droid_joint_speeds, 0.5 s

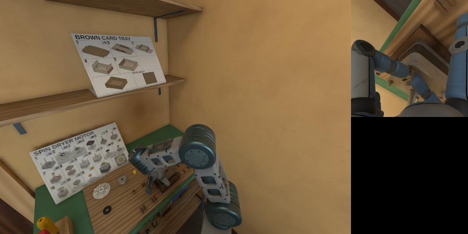R joints 45 -98 16 114 39 59 6, 445 24 98, 10 -39 -91, 97 26 0, 11, tips 0 -14 127, 106 0 152, 0 16 127, -108 0 151. Torso joints 581. Base. Camera 24 130 728, 80 -33 -50, -38 -93 0

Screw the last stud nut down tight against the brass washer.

[0.26, -0.11, -0.59, 0.70, -0.53, -0.94, -1.81, 0.92, 0.000, 0.000, 0.000, 0.027, 0.000, -0.020, 0.000, 0.000, 0.000, -0.020, 0.000, -0.017, 0.000, 0.000, 0.000, 0.000]
